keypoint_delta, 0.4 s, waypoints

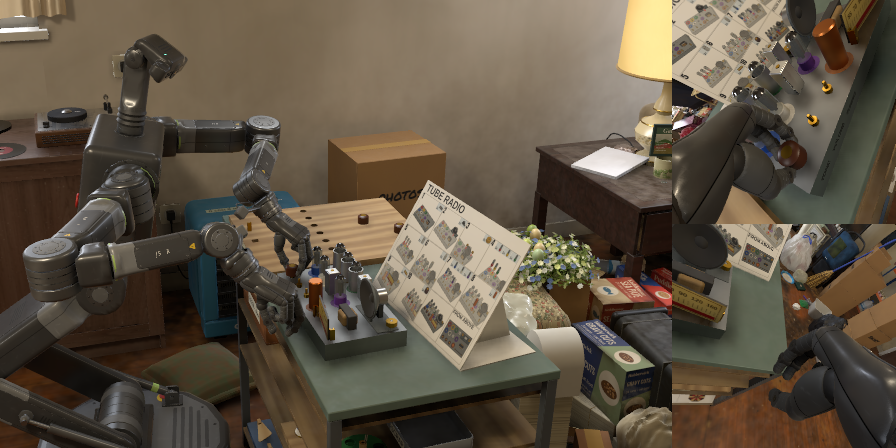R -104 873 1526, 5 100 -3, 99 -5 -11, 18, tips 15 30 124, 23 63 125, 6 63 126, -10 40 66, -22 39 59. L -97 944 1940, 5 100 -5, -94 7 34, 14, tips 11 -31 123, 29 -64 126, 5 -55 121, -10 -44 56, -22 -42 51. Base. Camera 1006, 0 39 92, 100 -1 0

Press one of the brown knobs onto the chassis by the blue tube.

R500501500496499500505499499t500500500i500499500m500500500r500500500l500500500 L500499498495501501504501497t500502500i500499500m500498500r500501500l501500500 B500500500
